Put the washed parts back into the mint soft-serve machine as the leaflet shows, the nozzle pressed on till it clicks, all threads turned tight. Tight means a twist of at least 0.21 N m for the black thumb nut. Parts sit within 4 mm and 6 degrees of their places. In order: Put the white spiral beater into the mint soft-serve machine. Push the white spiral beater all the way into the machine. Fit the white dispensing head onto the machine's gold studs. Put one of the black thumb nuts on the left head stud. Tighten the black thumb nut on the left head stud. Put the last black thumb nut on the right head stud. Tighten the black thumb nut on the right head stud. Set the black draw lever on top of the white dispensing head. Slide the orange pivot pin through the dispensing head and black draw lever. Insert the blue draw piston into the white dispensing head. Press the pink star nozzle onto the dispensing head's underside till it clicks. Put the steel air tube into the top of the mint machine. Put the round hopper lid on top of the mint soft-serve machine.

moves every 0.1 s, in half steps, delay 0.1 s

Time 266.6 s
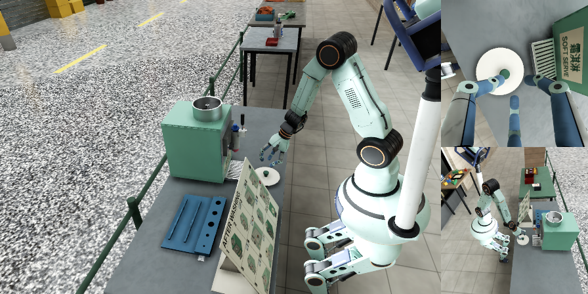C536 R547719515458591498450479584040t500472647i524514647m476514647e590581491

R497520499500500500500
hold
R500500500
hold
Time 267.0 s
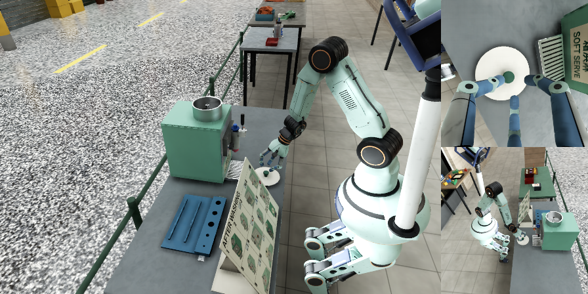C536 R546724515458591498451479584040t500472647i524514647m476514647e586585494

R500502500
R496512493
R493526488
R494536490
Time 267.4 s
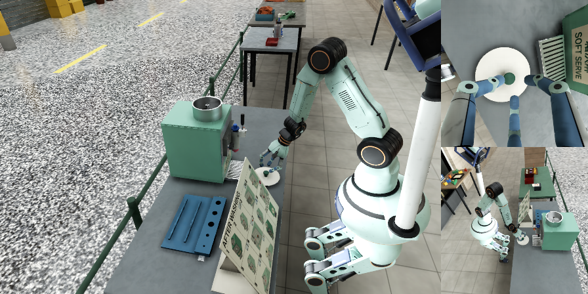C536 R546727514458591498451479584040t500472647i524514647m476514647e584587495

R497540495t500506500i495497500m505497500
R499534498t500512500i490494500m510494500
R499522498t500512500i490494500m510494500
R500510500
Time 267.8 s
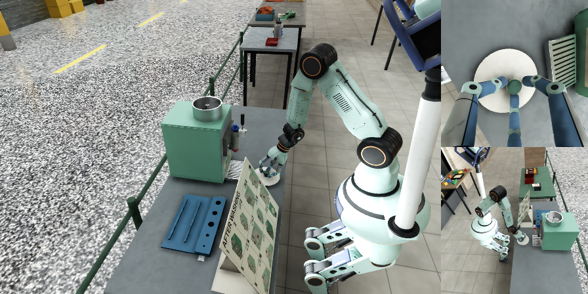C536 R545734513458591498451479584025t500481647i518510647m482510647e579593498

R500504500t500503498i494497497m505497497
Rt500508494i486492491m513493492
Rt500514491i479488486m519489487
Ri480489488m519491489
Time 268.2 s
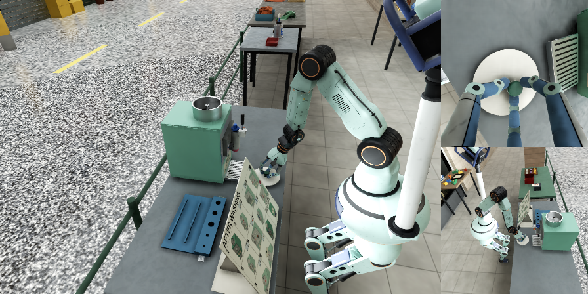C536 R545735513458591498451479584020t500482645i517509646m484508645e579593499

Rt500513494i482490489m518492490
Rt500508497i487494494m512496495
hold
R500496500
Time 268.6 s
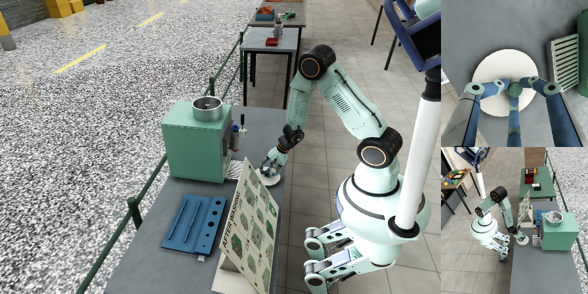C536 R545735513458591498451479584021t500482645i517509646m484508646e579593499

R500482500
R500464500
R497452499
R492446495497498502500
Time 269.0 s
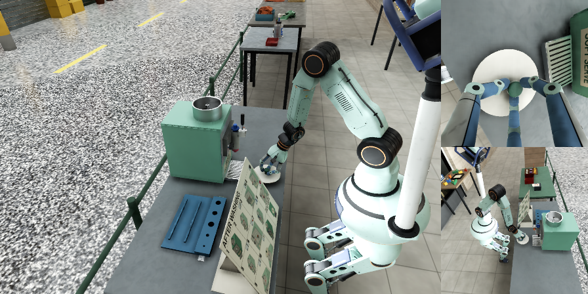C536 R545728513458591498451479584021t500482646i517509646m484508646e583588495

R482432485491494508500t500509496i486492492m513496493
R472418477484492512500t500510495i484491491m515495492
R464408470479490512500t500512494i482490490m517493491
R459396466474488511500i481490489m518493491
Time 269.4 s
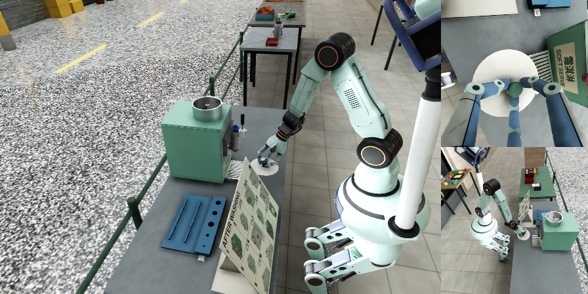C536 R539711508452587486447484584020t500483645i517509646m484509645e592578487

R456386465473488505500t500512494
R456380465472488500500
R456380468475490494500
R454376474478492490500
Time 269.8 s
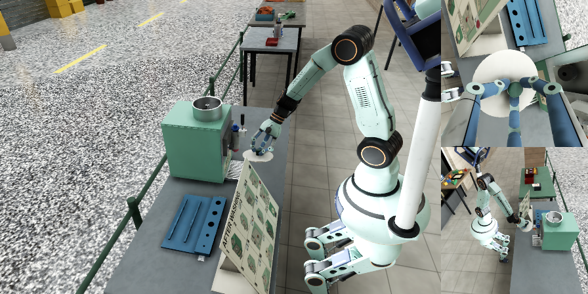C536 R530686500454582466441500581020t500483645i517509646m484509645e600572477

R452376482484496489500
R451376492490500487500
R448376498495506487500
R446380507500510488500
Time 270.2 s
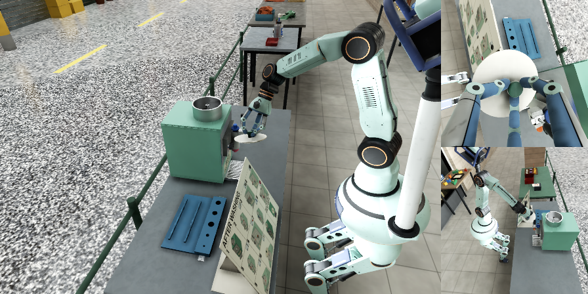C536 R520658498463584460442512580020t500483645i517509646m484509645e604569472

R441384518508514490500
R436392529514520492500
R429400542518526494500
R423414555521528497500
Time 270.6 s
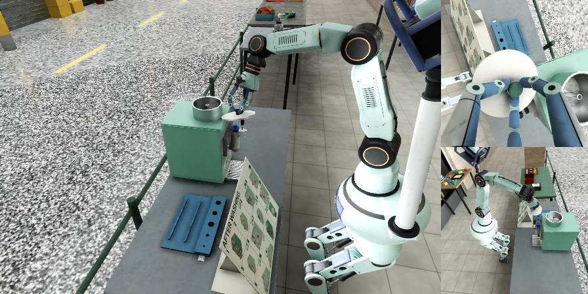C536 R507635505465590474455507589020t500483645i517509646m484509645e600571473

R416436570524534497500
R411462581527538498500
R411486585527540503500
R418508581526538505500
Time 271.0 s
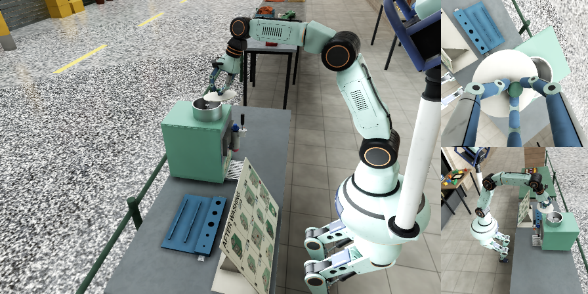C536 R488625523464593502480490598020t500483645i517509646m484509645e586579479

R437528563520530507500
R458544543513520506500
R480546521506508503500i480490488m518494491
R494540506
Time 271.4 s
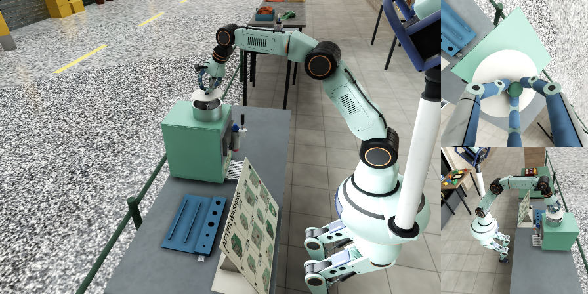C536 R478633533463591518496479598020t500483645i517509646m484509645e578586482

R500524500
R502508499
hold
hold
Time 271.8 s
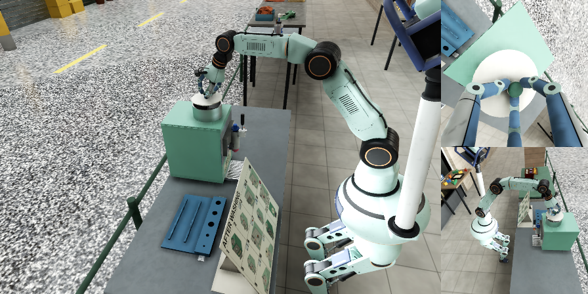C536 R478636533462591518496479598020t500483645i517509646m484509645e578585482

R500502500501500502500
R500508500
R502510499504500502500
R503510501504500502500
R503510501504500502500
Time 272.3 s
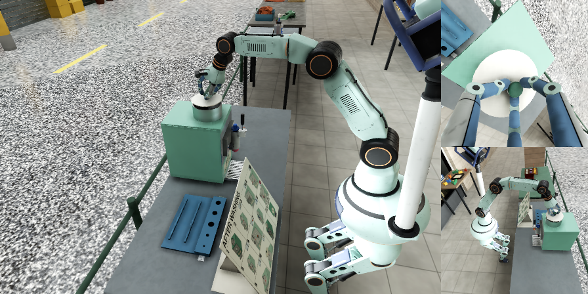C536 R478638533461590520496477597020t500483645i517509646m484509645e580584481

R501512502
R500510500
R500512500
R500510500
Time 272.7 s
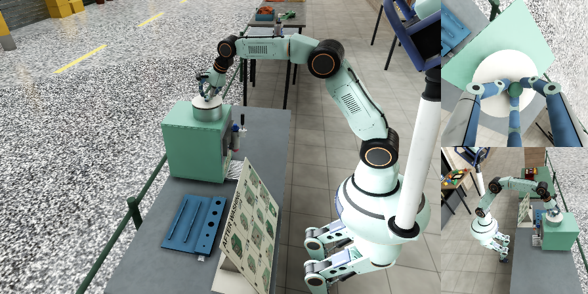C536 R478640533460589521496476597020t500483645i517509646m484509645e580583481

R500510500
hold
R500498500t500510495m518494491
hold
